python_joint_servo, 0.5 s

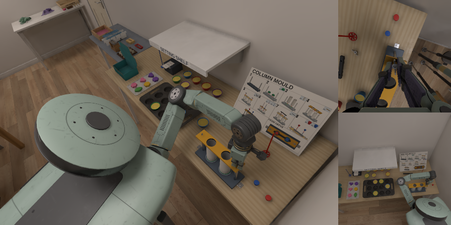R joints -11 110 63 117 59 103 -22, 441 -296 1003, 0 0 -100, -100 5 0, 12. Torso joints 592. Base. Camera 51 -365 1764, 49 48 -73, 54 -82 -18
arm.servo_j([-0.188, 1.919, 1.093, 2.042, 1.032, 1.803, -0.385])
arm.gripper.move(0.012)
torso.move(0.592)
base.move(0.000, 0.000, 0.000)

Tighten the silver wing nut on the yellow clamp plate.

arm.servo_j([-0.164, 1.867, 1.069, 2.044, 1.060, 1.850, 0.663])
arm.gripper.move(0.000)
torso.move(0.594)
